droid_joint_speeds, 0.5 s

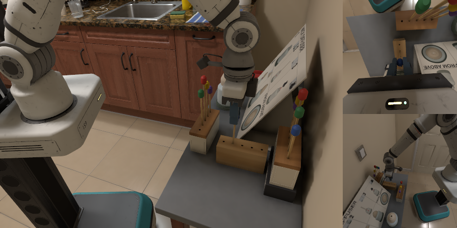R joints 8 37 101 0 42 13, 604 -77 947, 1 0 -100, 37 93 0, 16. Torso joints 551. Base. Camera 494 -582 1342, -9 80 -59, 99 4 -9

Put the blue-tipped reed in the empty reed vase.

[0.00, -0.21, -0.07, 0.00, 0.28, -0.04, 1.00, 0.000, 0.000, 0.000, 0.000]
